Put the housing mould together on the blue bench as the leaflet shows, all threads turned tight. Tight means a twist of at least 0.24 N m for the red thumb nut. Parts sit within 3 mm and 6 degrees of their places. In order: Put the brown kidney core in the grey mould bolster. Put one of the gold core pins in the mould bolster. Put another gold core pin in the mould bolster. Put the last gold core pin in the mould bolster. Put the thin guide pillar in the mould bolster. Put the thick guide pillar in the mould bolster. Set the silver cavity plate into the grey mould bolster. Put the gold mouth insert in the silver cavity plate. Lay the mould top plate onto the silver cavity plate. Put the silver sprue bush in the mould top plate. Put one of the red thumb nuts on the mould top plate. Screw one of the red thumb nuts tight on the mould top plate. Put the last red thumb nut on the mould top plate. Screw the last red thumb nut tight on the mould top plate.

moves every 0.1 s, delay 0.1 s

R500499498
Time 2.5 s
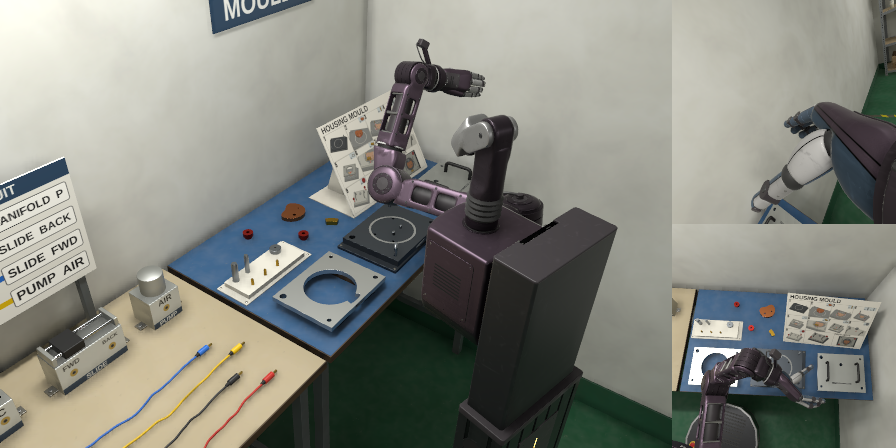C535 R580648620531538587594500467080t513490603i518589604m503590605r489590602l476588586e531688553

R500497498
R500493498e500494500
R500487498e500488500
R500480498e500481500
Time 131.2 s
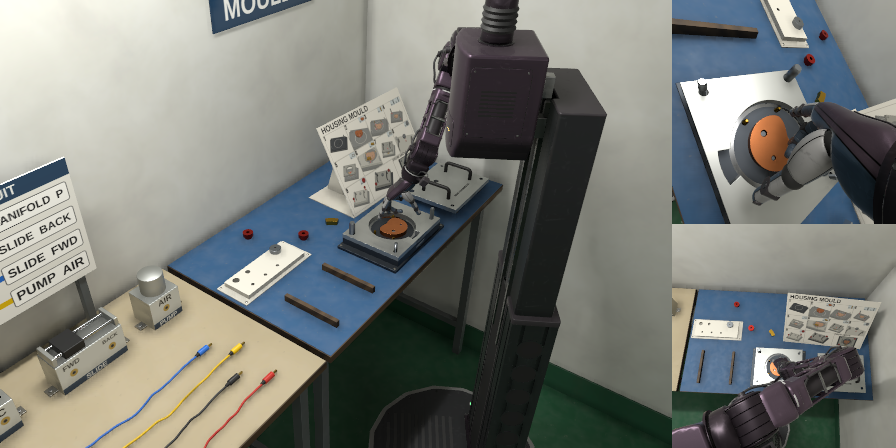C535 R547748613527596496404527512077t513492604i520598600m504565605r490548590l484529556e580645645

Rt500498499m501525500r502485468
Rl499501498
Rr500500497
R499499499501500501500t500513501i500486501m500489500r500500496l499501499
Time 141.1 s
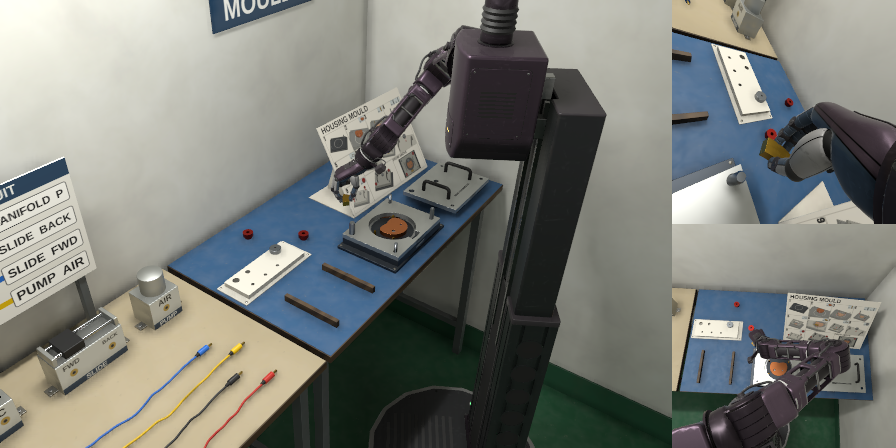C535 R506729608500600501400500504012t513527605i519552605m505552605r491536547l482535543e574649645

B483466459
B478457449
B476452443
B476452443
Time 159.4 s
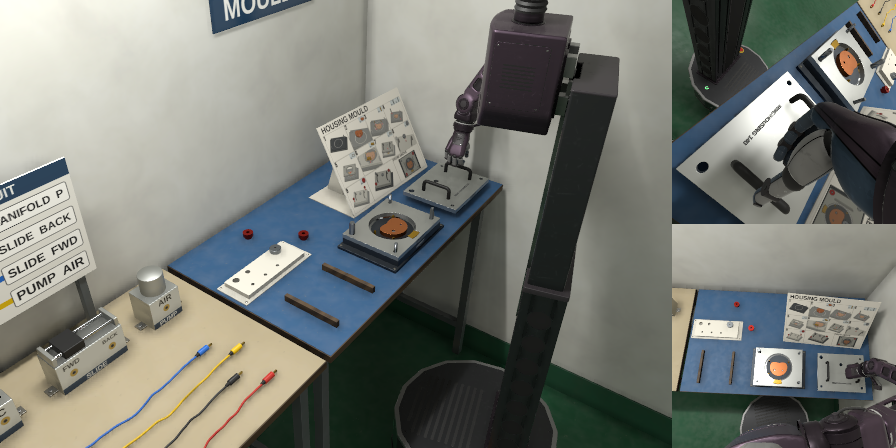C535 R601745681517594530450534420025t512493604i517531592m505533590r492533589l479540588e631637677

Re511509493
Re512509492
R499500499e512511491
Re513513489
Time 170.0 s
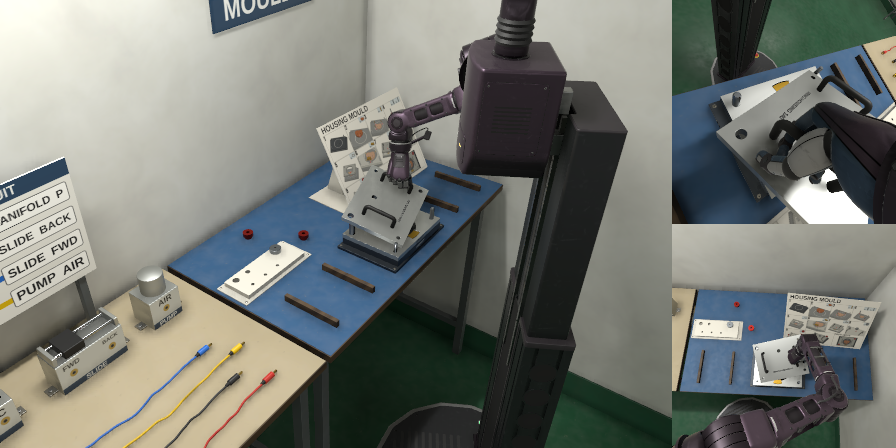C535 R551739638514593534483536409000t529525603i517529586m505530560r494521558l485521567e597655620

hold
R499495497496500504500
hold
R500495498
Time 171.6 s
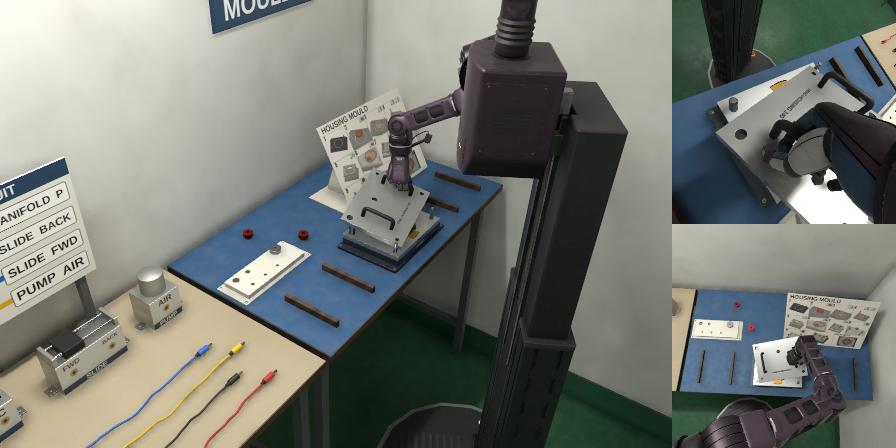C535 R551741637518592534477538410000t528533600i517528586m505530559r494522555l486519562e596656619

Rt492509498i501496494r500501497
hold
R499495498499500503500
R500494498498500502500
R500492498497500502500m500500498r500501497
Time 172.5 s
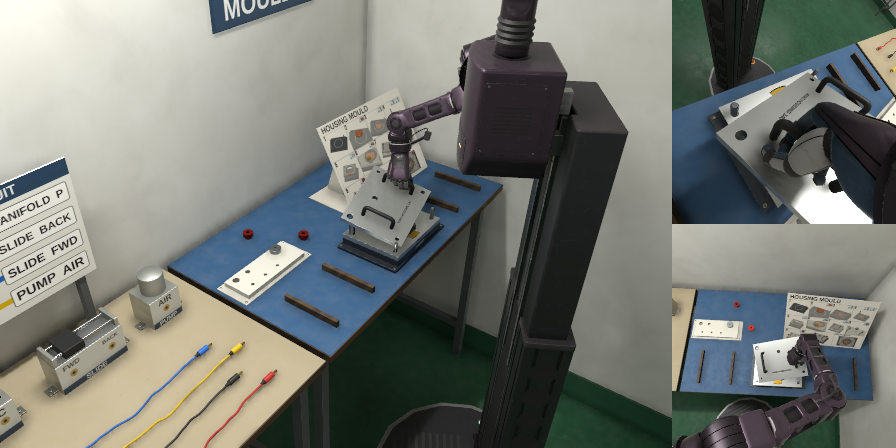C535 R552739637520593529479533408000t528534600i518530585m505531558r494525552l486519561e594655621

R500492498494501501500r499501497e494496506
R501492498494500500500e493497505
R501493498493500500500e493499504
R501493498493501500500e492499504
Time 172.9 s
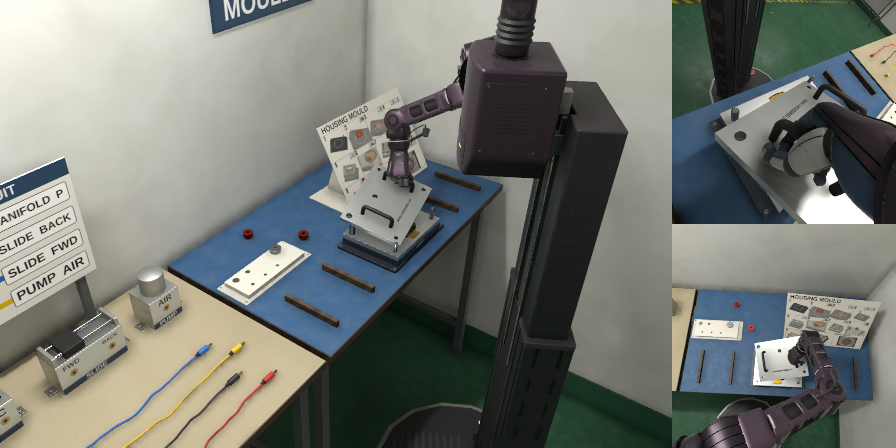C535 R552738636524595522480527406000t528535599i518531584m505531558r493526551l487518560e591654622

R501493499494501500500e492499504
R502498499497500496500l502499496e490499502
R503499498497500496500r500501498l502499494
R501496498495501497500i501495494r499502498l501499494
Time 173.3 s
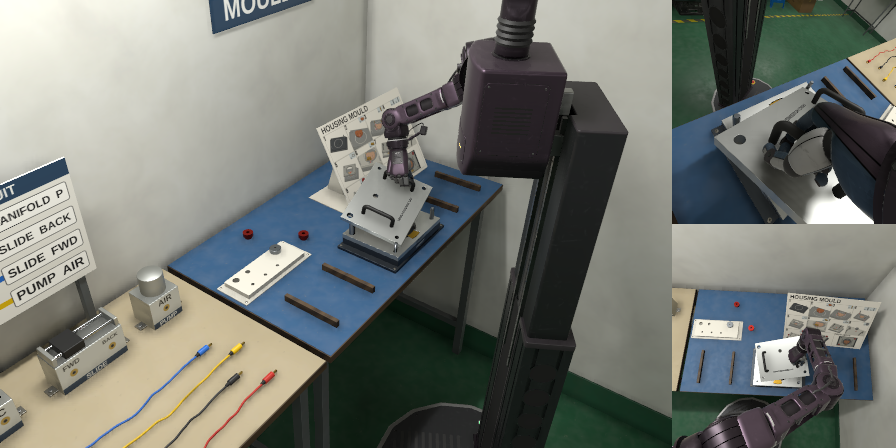C535 R553738636529594517481523404000t527534600i518532584m505531557r493526549l487517556e587654623

R501494498494501498500r499502498e491499501
R501494498495501498500i501495494l501500497e490498502
R501494498496500499500r500501499e493497502
R500495498497500500500i501495494e495498502
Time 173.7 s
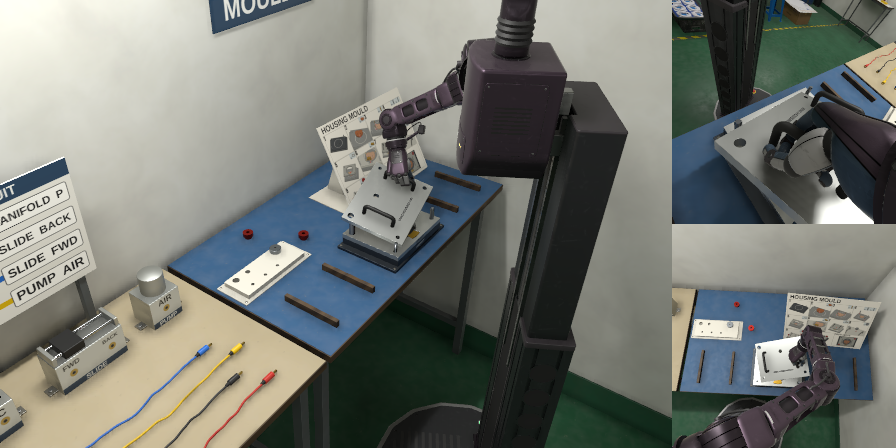C535 R553737636533594510481517403000t526534600i518532584m505531557r493528547l487517553e584654623

Rl501501499
Ri501494494m500501498
Rl501501499
Ri501494493
hold
R500497499
R500499500500500502500e498497502
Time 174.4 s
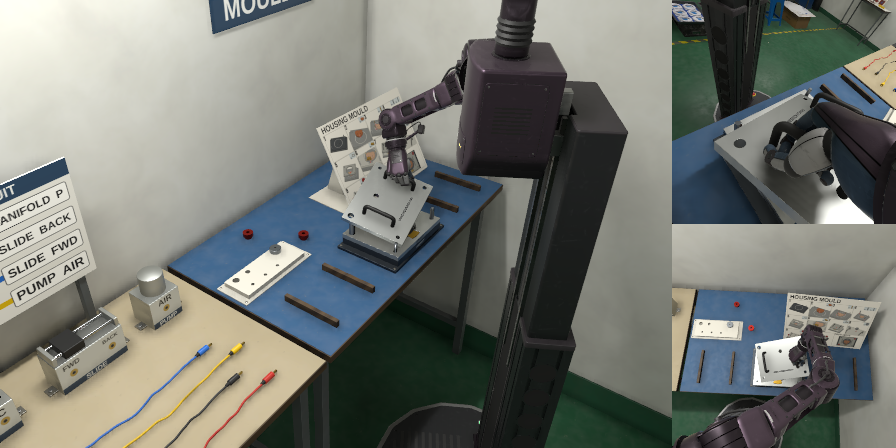C535 R553737636533594509481516403000t526534600i518532583m505532556r493528547l487518552e583654623

R500501502501500504500i501493492l501501499e499496502
R499502503502500505500m500500498e499497502
R499503504502499505500
R499504504502499506500r500500499
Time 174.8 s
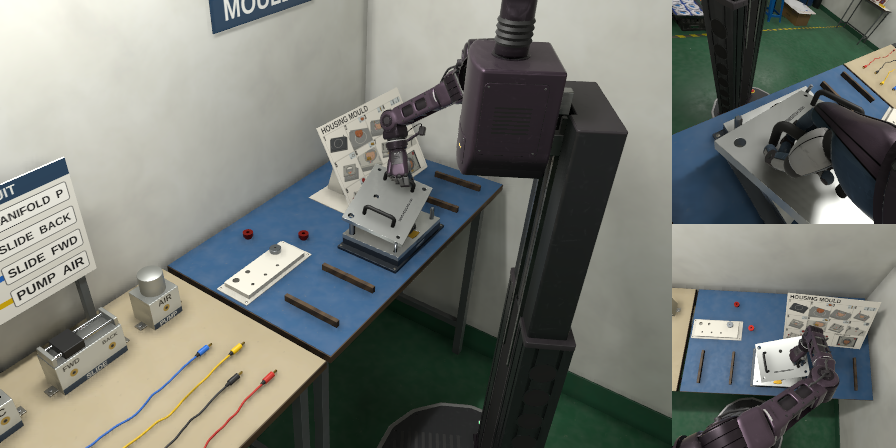C535 R553739637529595511481517403000t526535600i518532583m505532556r493528547l486519552e582654623

R499504504502499506500i502494491e500499501
R499504503502500506500e499499502
R499504503502500506500t493507498l501500500
R499504503502500506500i502495492
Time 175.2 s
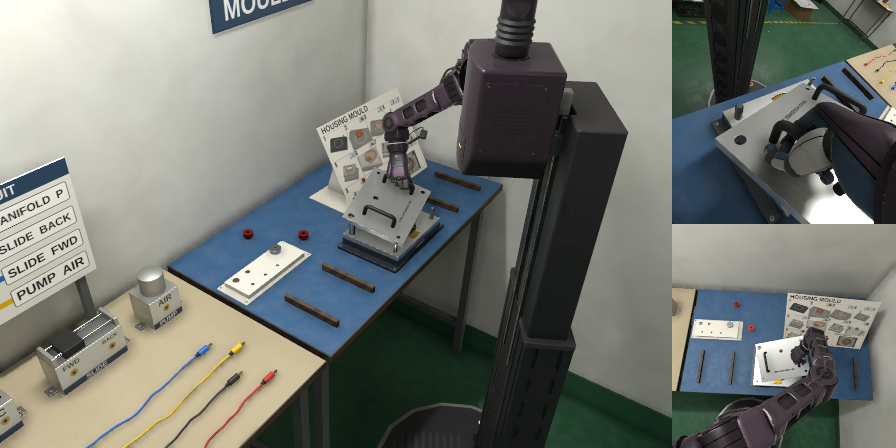C535 R553743639524596514481519404000t526536599i518532582m505532556r493528548l486519553e582654623

R499503503502500506500t493507498i501497495l502500499
R499503503502499506500i501497496r500500498
R499502502501499506500t493506499m500501498
R498501501500500506500m500501497l502500499
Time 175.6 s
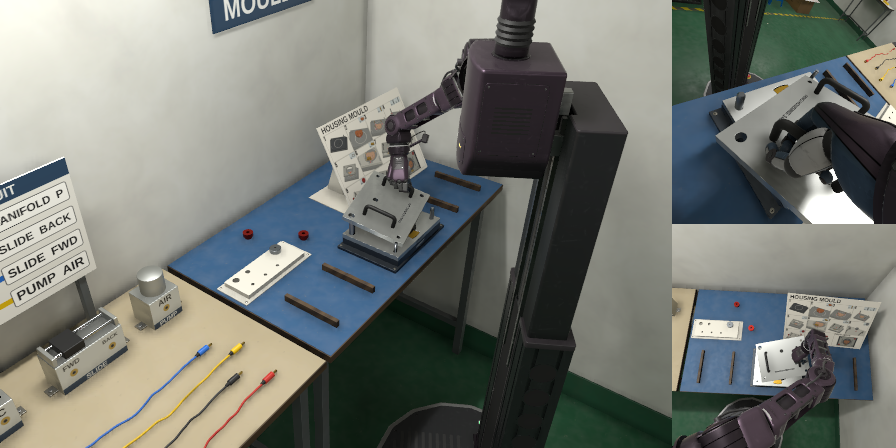C535 R552746641519597516480520404000t526537598i519533580m505532556r493528548l486520554e581656622

R498501500
R499501500499500504500
R500500500499499504500
R499500499499499504500l502499496
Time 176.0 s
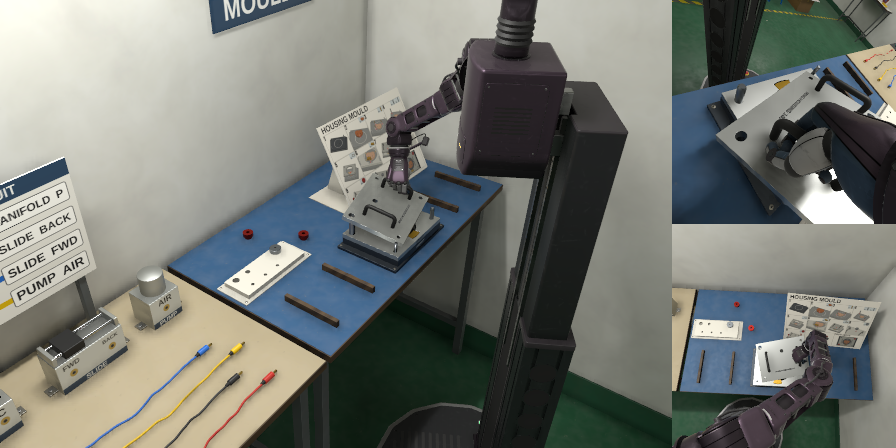C535 R552748642517597515480518404000t526538598i519533580m505533555r493528548l486520555e579659620

R499499499499500504500l502499494
R499499499499500504500t492505500l501499493
R499498499l501500493
R500498499
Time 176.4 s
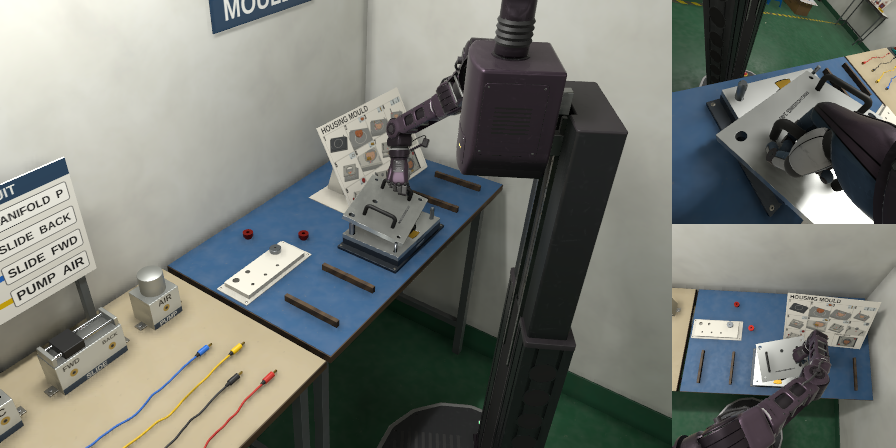C535 R551749642515598514480517403000t525538598i519534580m505533554r493528548l486520552e577660619

R500497499l502500496
hold
hold
Rt496500500i500495497m500498502r500498503l502500502
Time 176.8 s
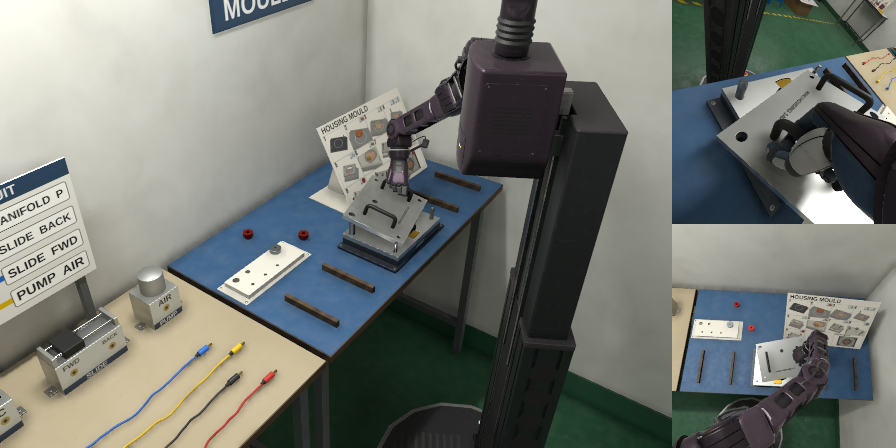C535 R551750642515598514480517403000t525538598i519534580m505533554r493528547l486520550e577660619

Rt498485502i498493499m500500508r500500510l501502510
Rt501474506m500501510r500500510l501503511
Rt498465507i498495501m501502511r499501511l501505511
Rt496468504i498495500m500504511r499502511l500506511
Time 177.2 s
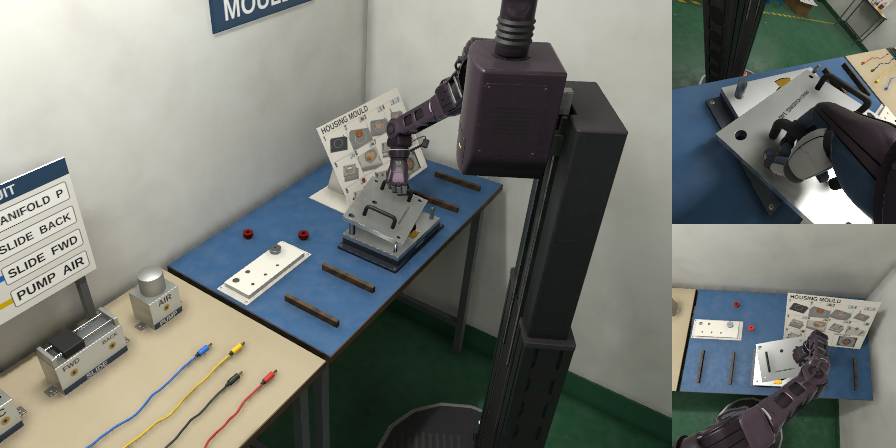C535 R551750642514598514480517403000t526522602i517530582m505532563r493527557l486522562e577660619

Rt489471499i497493498m500505511r499503511l499507510
Rt494486498i498493498m499503509r500500507l499505508
Rt500503501i499493498m500497504r500497503l501501504
Rt504512501i501496500m500494500r501496502l502498502
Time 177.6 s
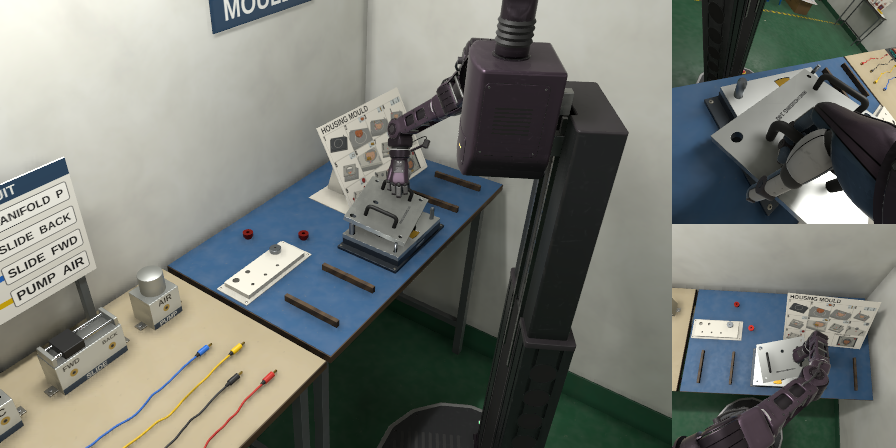C535 R551750642513598514480517404027t518491604i515526585m505536576r492529569l484529574e578660619

Rt504512501i502500503m500494500r501496502l502498502
Rt502507500i501505507m500496502r500497503l502500503
Rt503505500i500509509m500498504r500498504l501502504
Rt501503500i500511507m500499504r500499505l501502504
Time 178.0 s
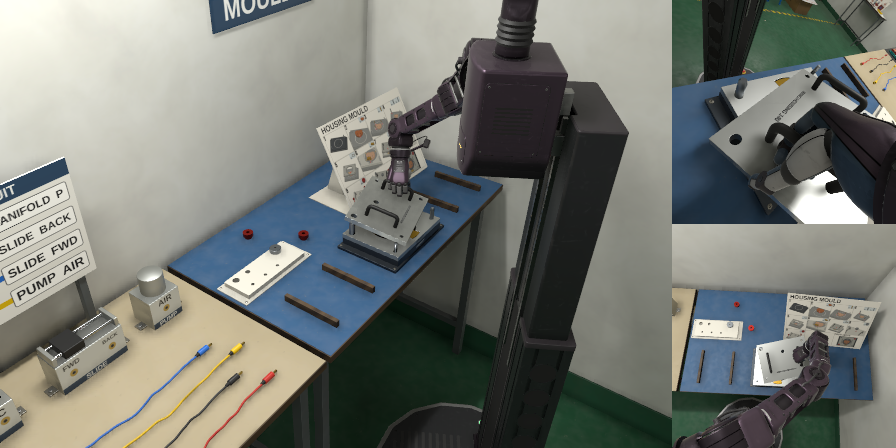C535 R551749642512598514480517404012t523504605i517529591m505529578r493525573l484527577e578660620

R500499499501499501500t500501500i500508502m500499503r500500505l501503504
R500499499503498502500t496495500i500499497m500500502r500501503l500504504
R500499499505497504500t493491500i500494495r499502502l499505502
R501499500506496506500t493490500r499502501
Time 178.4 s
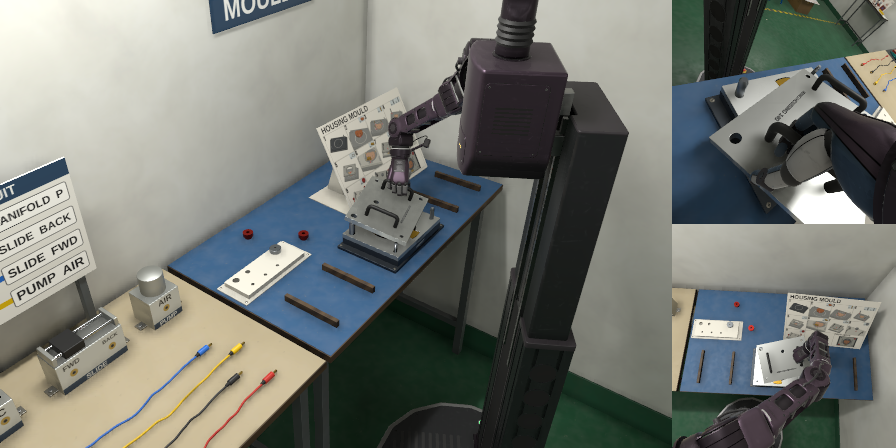C535 R551749643510598517481519404015t522503606i517535594m505529582r493525578l483531583e581658620

R501500500507496507500t494493499i500496497l500503499
R500499500507496507500t496496499r500501500
R500499500508496506500
R500499500508496506500
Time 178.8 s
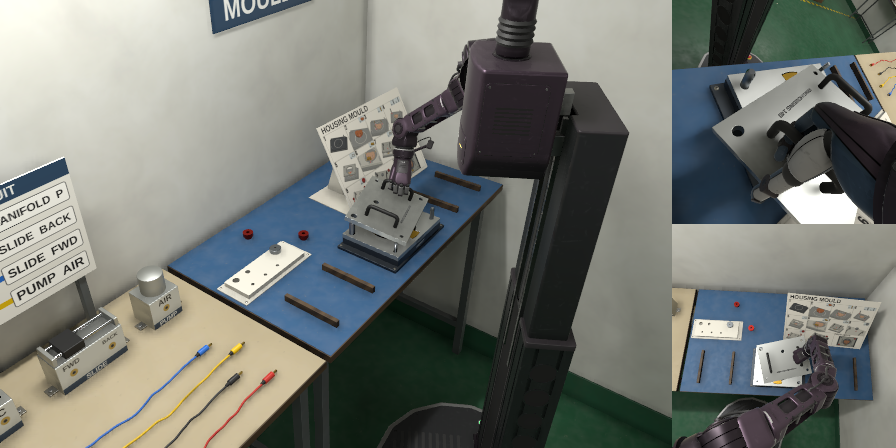C535 R551749643500596527484526405022t514495605i517530590m505529582r492527579l482534582e588655622

R500499500508496506500
R499499500507496507500
R499499501507496507500
R500500501507496506500
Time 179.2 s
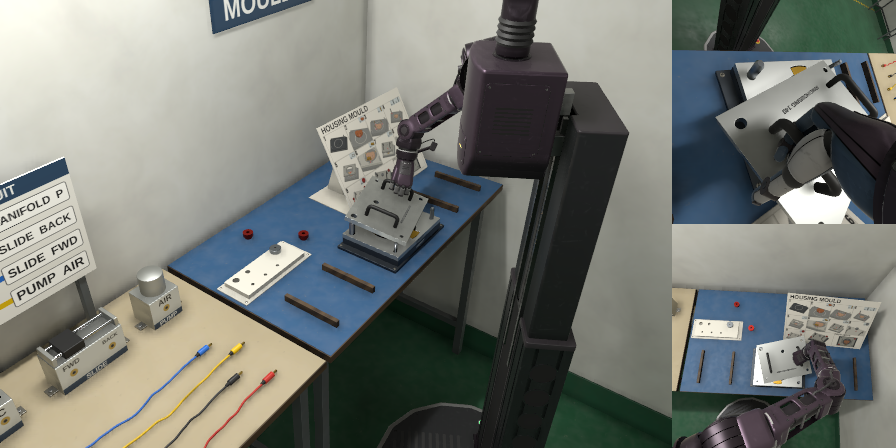C535 R550749644489592537487535407023t514494605i517530590m505529582r492527579l482534582e593652623

R500500500506496505500
R500500500504497503500i499500500
R500499500502499502500i499499500
Ri499499500
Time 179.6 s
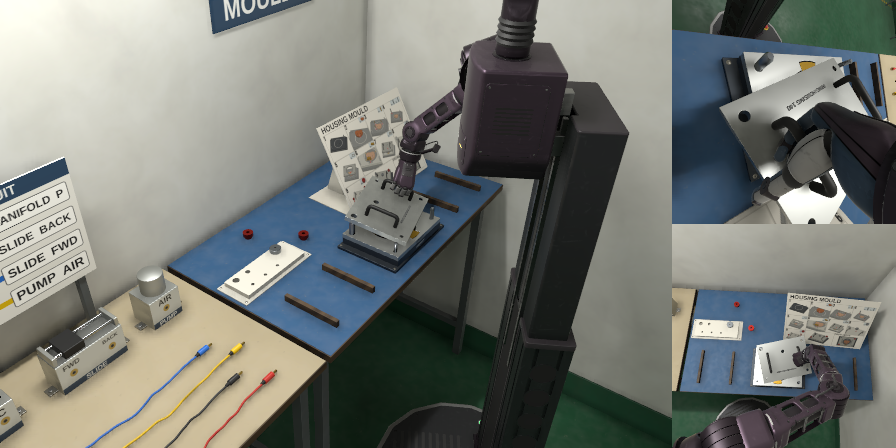C535 R550749645482589543489542410023t514494605i516530590m505529582r492527579l482534582e595651623

hold
Ri500498499
Rt501504500i500499501m500498493r500498492l503496494
Rt502516500i500500501m500494488r501493487l504491490
Rt503523501i500498497m500495489r501494487l504491490
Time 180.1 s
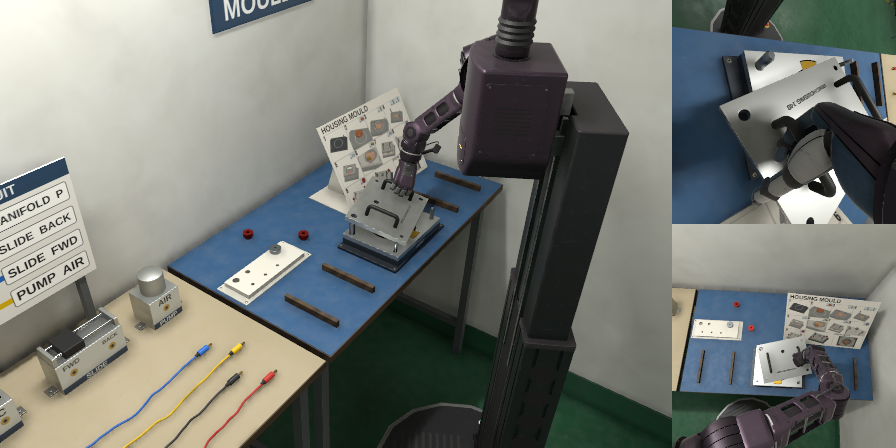C535 R550749645482588543488542410020t514496605i516530592m505528578r492526575l483533580e595651623

Rt502519500i500497494m500498490r501495487l503492490
Rt502514499r501496487l502492490
Rt498510499m500502495r500497487l502493489
Rt495513498m500502495r500498487l502493489
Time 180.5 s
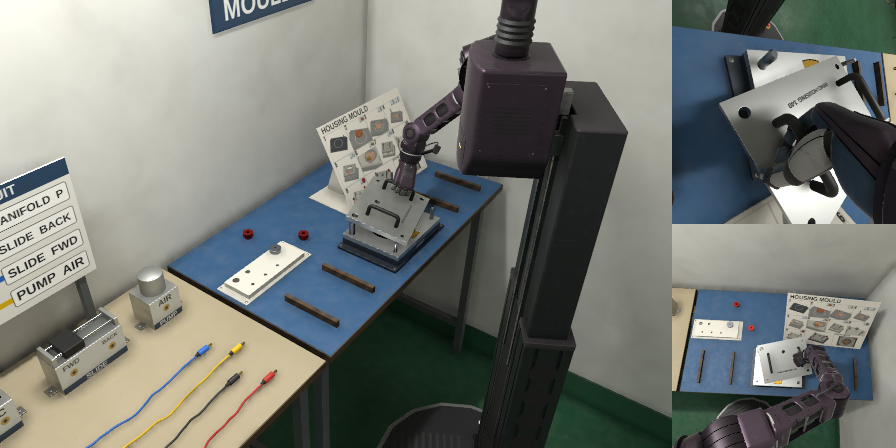C535 R550750646483588544489542410000t517513605i516528587m505524566r493522565l484527574e595651623

Rt493516497m500502495r499498487
Rm500503496r499498488
Ri500499498m500503496r499499488
Rt498514498i500498497m500503496
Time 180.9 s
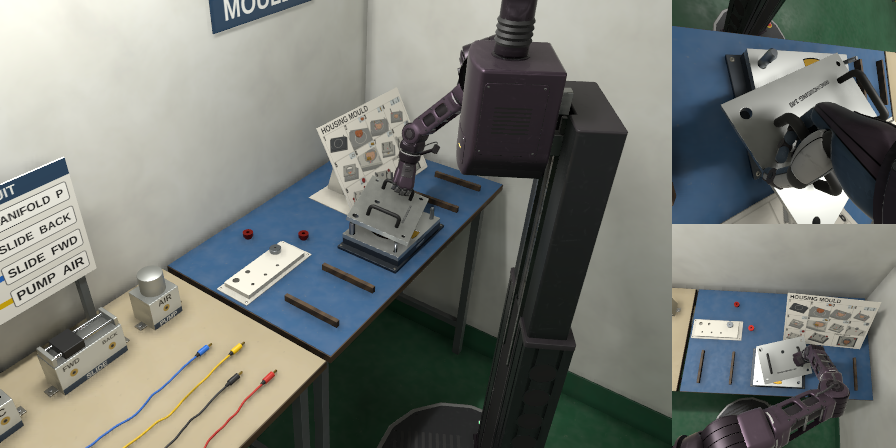C535 R550750646484588545489543411000t513515605i516528586m505528560r492522560l484525570e594651623

hold
hold
Ri500499499m500504497
R500495496497499501500i500499498m499504497
R500494496497500500500i500499497m499504497
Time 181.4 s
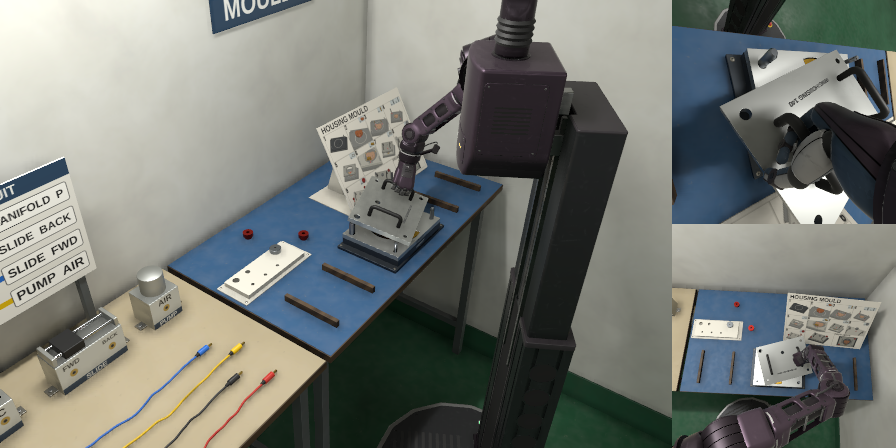C535 R550750646484588545489544411001t512515605i516526584m505531556r492523558l484524569e594651623

R500493496496500500500m499504497
R500492497496500500500
R500492497496500500500m500504498
R500492496495500499500
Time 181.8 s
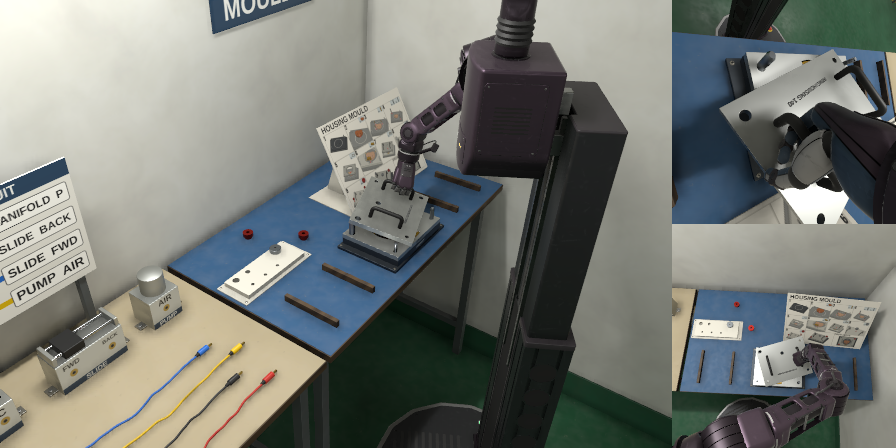C535 R550749646487589544490543410001t510516605i516526582m504534554r492523557l484524569e593650624

R500492496495501499500
R500492496495501500500
R500489495494500502500
R500490495494500503500
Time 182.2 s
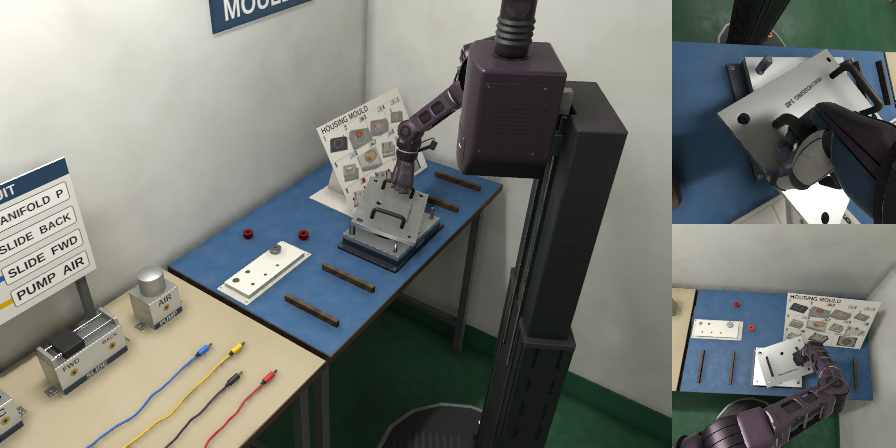C535 R551748646491590542491541409003t509515604i516527582m504535555r492523557l484525569e592649624

hold
R501495496495500503500
hold
R501494497495500502500
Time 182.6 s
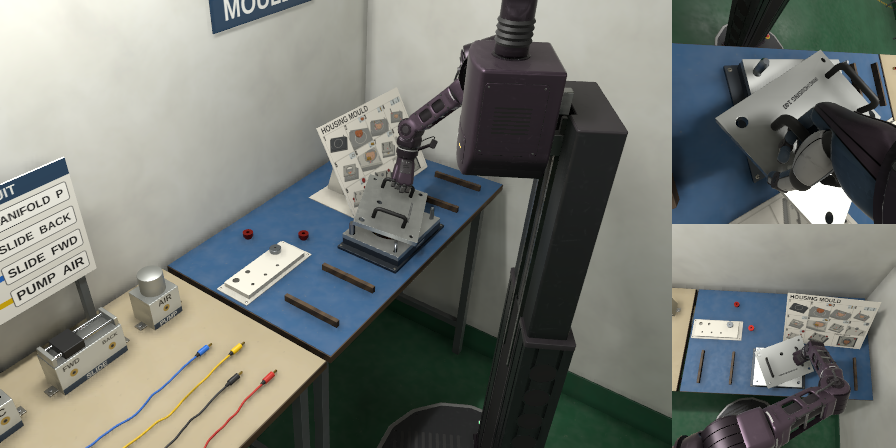C535 R550747645489591541491540409004t507514604i517527582m504535555r492523556l484524569e593649624

hold
hold
hold
hold
R501495496
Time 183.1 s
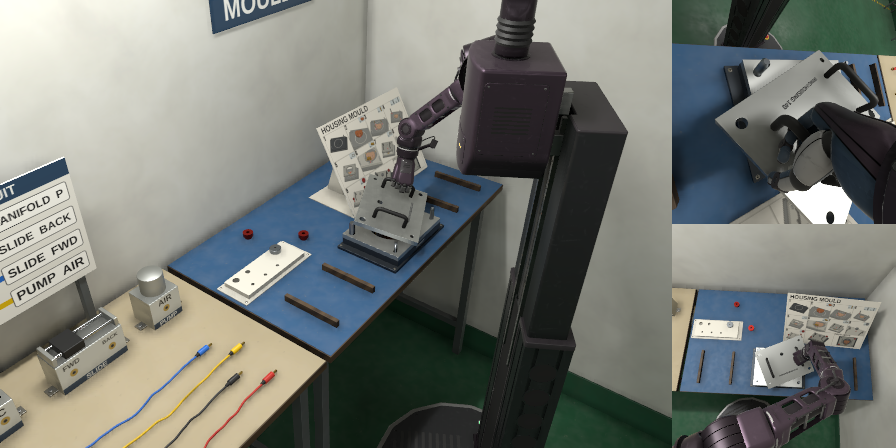C535 R551747645489591540491539409004t507514604i517527582m504535555r492523556l484524569e593649624

R501496496
hold
R501495496495500502500
hold
hold
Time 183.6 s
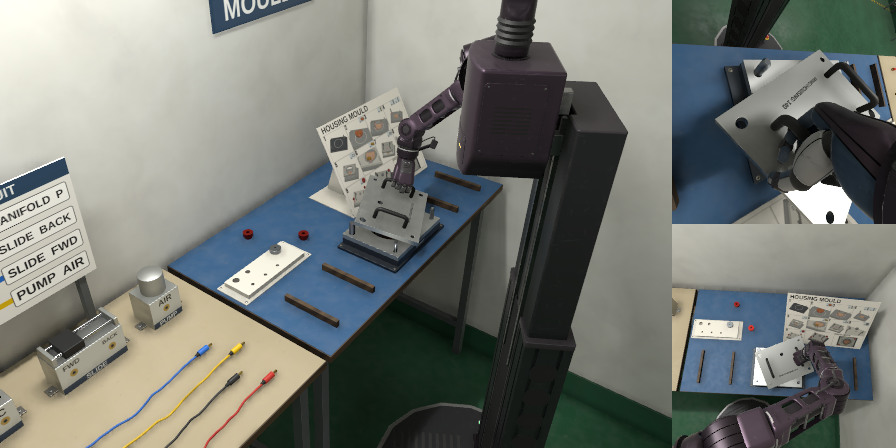C535 R551747645490591540491539408004t507514604i517527582m504535555r492523556l484524569e593650624

Rt496502499m501498498r500499503l501501504
Rm501497497r500498505l501502505
Rt496503499m501497496r500498505l501502505
R501495497496500503500t497506499m500498494r500498500l502498499
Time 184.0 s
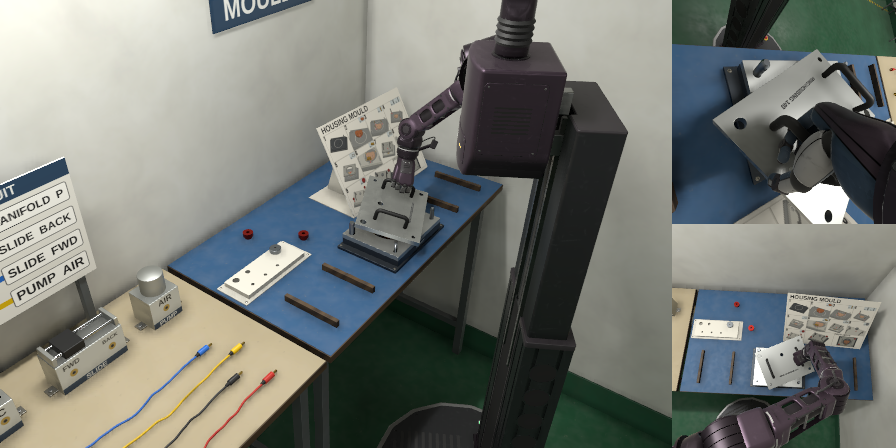C535 R551747645489591539491538408005t506512604i516526582m505533556r492522561l483528575e593650624

Rt498504499i500499498m500500492r500499493l503494492
Rm499501492r501499489l503492489
hold
R500495497497500501500
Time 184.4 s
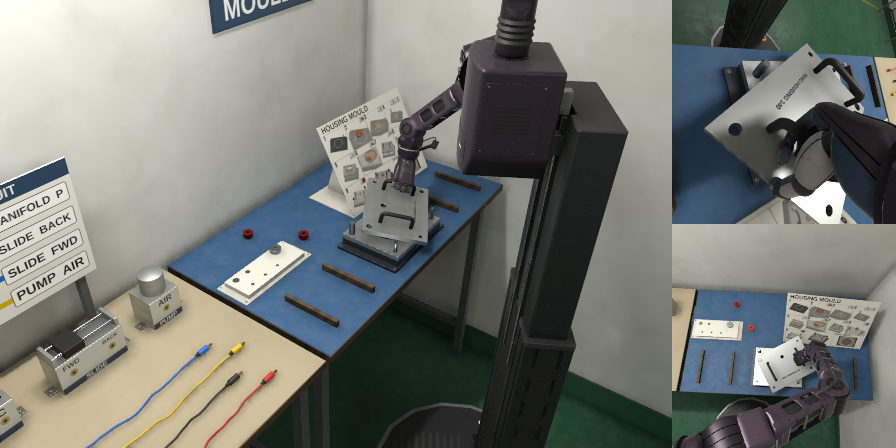C535 R551747645488592538490537408006t502509602i516525580m504532554r493522558l484527573e593650624

hold
hold
R500494497
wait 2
R500494498
hold
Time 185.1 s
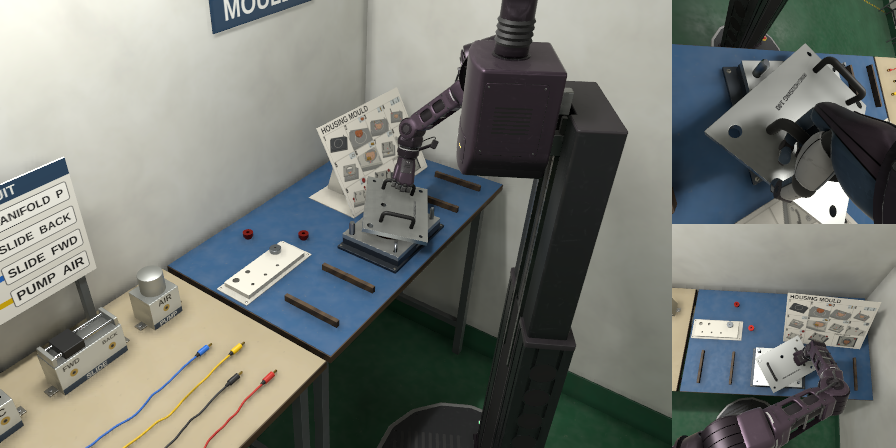C535 R551747645489592538490537408007t502509602i516525579m504532553r493522557l484525572e593650624

hold
R500495497497500501500
hold
hold
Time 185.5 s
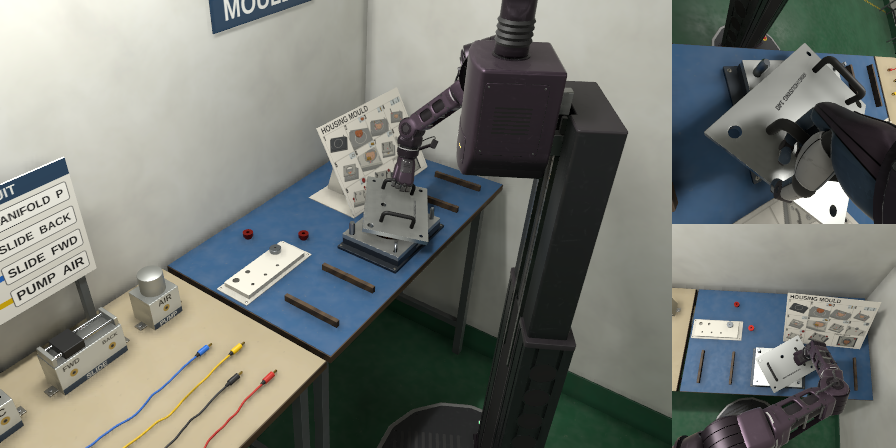C535 R551747646489592539490538408007t502509602i516525579m504532553r493522556l484525571e593650624

R500494496497500501500
R500493496496500500500
R500492496495500499500
R500492497494500498500
R499492497494500498500m501503502r498501502l501500499
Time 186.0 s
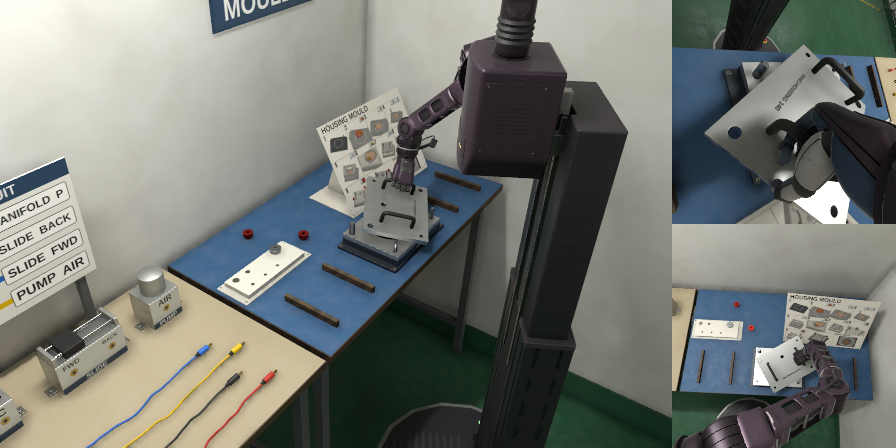C535 R551747645491592537491537407007t501508602i516525579m504533553r493522557l484525571e592650624

R500492496493500497500m501504502r498501503l501499499
R500492496493500497500t501507501m501505502r498501504l501498498
R500492496494500498500t499505500i500500499m500504498r499499500l502495494
R499493496495500500500t499504500i500499498m500503496r500498497l503493491
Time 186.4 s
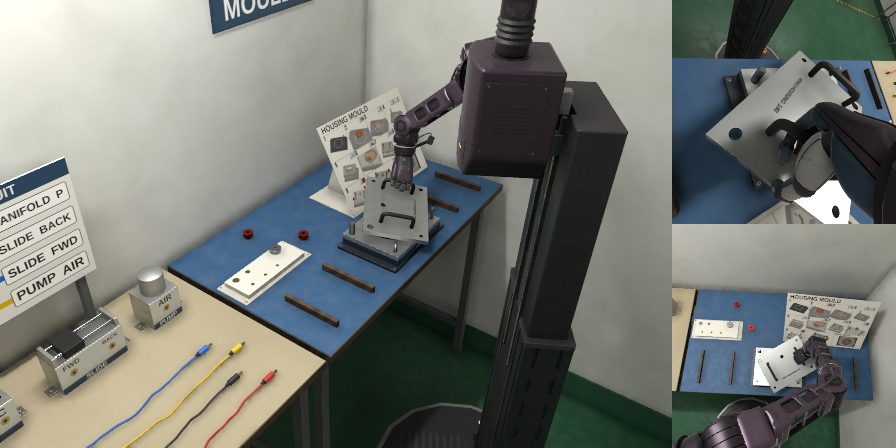C535 R551746645497594533494533406008t500509602i516525580m505535558r491524562l483529575e589651624

Rt499504500m499501493r501497492
R500494497496501501500
hold
Ri500499498m500499496r501500498l502498499
